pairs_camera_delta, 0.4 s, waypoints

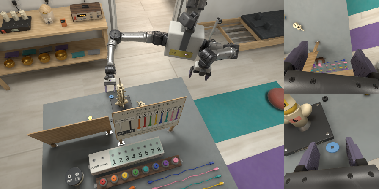R -258 -28 1432, 2 100 -3, -100 2 -7, 58. L 361 -121 1133, -5 54 84, 98 18 -5, 94. Base. Camera 1258, 5 -54 -84

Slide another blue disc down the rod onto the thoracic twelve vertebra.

R: position x=+4 y=+39 z=+17 rotation rx=+0.3 ry=+1.7 rz=+2.6 | base forward=+0 left=+0 turn_left=+0.0
